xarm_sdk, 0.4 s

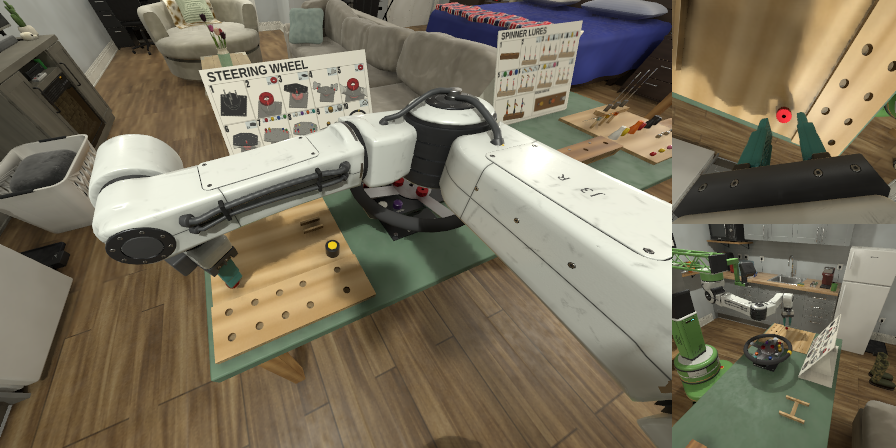R 769 285 53, 0 0 -100, -81 -59 0, 37. Base. Camera 512 166 436, 58 -24 -78, -39 -92 0
arm.set_servo_cartesian([769.5, 284.6, 52.8, 179.9, -0.3, -53.7])
arm.set_gripper_position(332)
base.move(0.0, 0.0, 0.0)

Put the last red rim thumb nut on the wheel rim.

arm.set_servo_cartesian([768.7, 284.4, 25.0, 180.3, 0.0, -49.9])
base.move(0.0, -0.1, 0.0)
